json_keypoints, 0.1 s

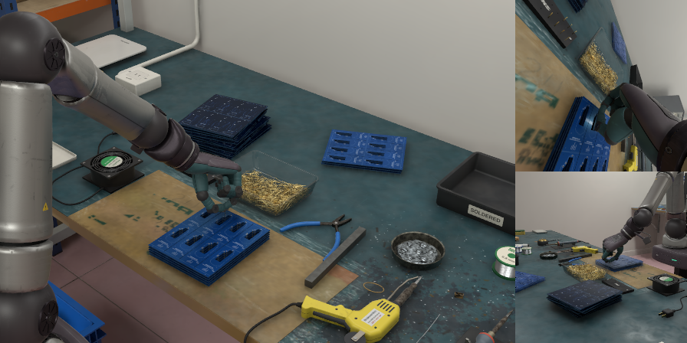R 530 56 31, -6 -43 -90, 99 -11 -1, 0, tips 17 40 107, 19 51 108, 7 45 63, -10 42 56, -22 42 51. Base. Camera -263 -746 821, 63 57 -53, 67 -74 -1
{"arm": {"points": [537.1, 108.1, 139.1, 519.9, 57.0, 31.4, 539.8, 54.9, 31.1], "thumb": [17.3, 40.3, 106.8], "index": [19.3, 51.3, 108.4], "middle": [6.6, 45.1, 62.5], "ring": [-10.1, 42.4, 56.2], "little": [-22.0, 41.7, 50.8]}, "base": [0.0, 0.0, 0.000]}

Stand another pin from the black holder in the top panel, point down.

{"arm": {"points": [536.2, 108.3, 138.3, 519.0, 57.2, 30.6, 538.9, 55.1, 30.3], "thumb": [17.3, 39.3, 106.8], "index": [19.3, 52.3, 108.4], "middle": [6.6, 44.3, 63.1], "ring": [-10.6, 41.9, 56.7], "little": [-21.3, 40.8, 51.5]}, "base": [-0.2, 0.0, 0.000]}
